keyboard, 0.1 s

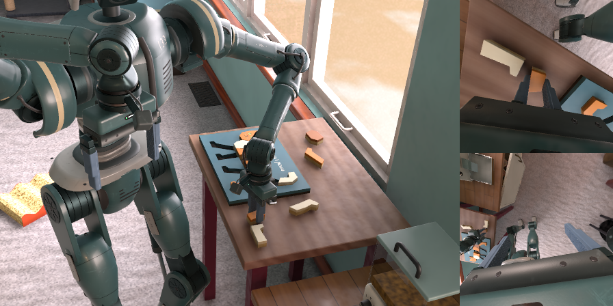R -159 575 797, 0 100 0, -69 0 -72, 110. L 99 1045 1236, 0 100 0, -53 0 85, 25. Base. Camera 1070, 2 56 83, 100 -3 0

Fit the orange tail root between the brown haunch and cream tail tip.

L> d1 r9 x5
